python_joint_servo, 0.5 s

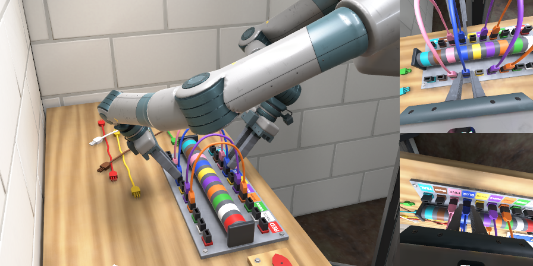R joints 56 11 -109 120 10 -84 87, 431 107 54, 52 32 -79, -53 85 0, 23. L joints 64 31 -86 66 104 -87 -118, 574 195 55, -47 -29 -83, -52 85 0, 23. Torso joints 894. Base. Camera 245 1164 710, 22 -86 -46, -97 -25 -1
right.servo_j([0.969, 0.191, -1.904, 2.088, 0.178, -1.466, 1.514])
right.gripper.move(0.023)
left.servo_j([1.120, 0.542, -1.499, 1.147, 1.816, -1.518, -2.053])
left.gripper.move(0.023)
torso.move(0.894)
base.move(0.000, 0.000, 0.000)

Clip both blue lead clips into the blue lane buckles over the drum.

right.servo_j([0.969, 0.194, -1.904, 2.090, 0.180, -1.466, 1.513])
right.gripper.move(0.038)
left.servo_j([1.120, 0.544, -1.499, 1.154, 1.815, -1.515, -2.049])
left.gripper.move(0.038)
